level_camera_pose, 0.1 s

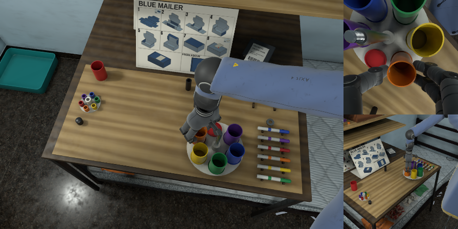R 92 898 377, 0 100 2, -87 1 -50, 46, tips 0 -34 176, 15 33 178, -15 34 178. Base. Camera 1797, -1 90 44, 100 1 0
R523725344500600502413501450046t500500500i500500500m500500500 B500500500

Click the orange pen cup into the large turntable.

R523725344500600502413501450051t500496500i500504500m500504500
